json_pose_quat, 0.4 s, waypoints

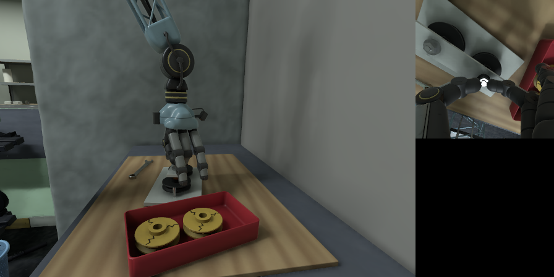R 632 181 103, 0 0 -100, 41 -91 -1, 8, tips 0 -18 158, 30 100 174, 0 13 160, -30 101 174. Camera 629 -373 299, 16 96 -21, 99 -16 2
{"arm": {"position": [0.632, 0.181, 0.103], "rotation": [0.003, -0.977, -0.211, 0.002], "gripper": 0.008, "thumb": [0.000, -0.018, 0.158], "index": [0.030, 0.100, 0.174], "middle": [0.000, 0.013, 0.160], "ring": [-0.030, 0.101, 0.174]}}

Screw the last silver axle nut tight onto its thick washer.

{"arm": {"position": [0.631, 0.181, 0.104], "rotation": [0.000, -0.967, 0.254, 0.002], "gripper": 0.000, "thumb": [0.000, -0.010, 0.153], "index": [0.030, 0.095, 0.176], "middle": [0.000, -0.001, 0.152], "ring": [-0.030, 0.094, 0.177]}}
